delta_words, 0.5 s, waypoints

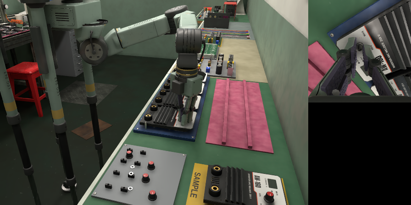R 95 411 708, 0 100 0, -69 0 72, 10. Base. Camera 1264, 0 45 89, 100 0 0

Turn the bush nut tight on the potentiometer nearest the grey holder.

R right 1 down 2 near 7 cw 67 close 1 B500500500
